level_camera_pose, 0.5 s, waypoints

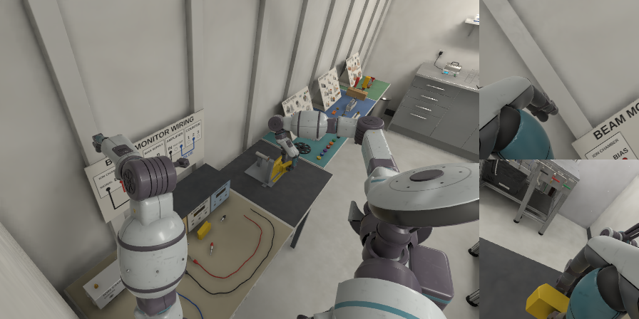R 349 939 1108, -1 100 -2, 65 -1 -76, 19, tips 22 38 153, 29 77 154, 6 77 155. L -292 505 542, -39 85 36, 63 53 -57, 119, tips 21 14 152, 30 -130 154, 6 -130 154. Base. Camera 1113, 5 64 77, 100 -9 0
R587735527499600498565499424019t500500500i500500500m500500500 L427626386461585536563553443119t500500500i500500500m500500500 B500500500

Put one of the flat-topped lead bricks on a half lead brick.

R580732545501600500579500439004t502533487i500477491m501487494 L427626385461585536563553443119
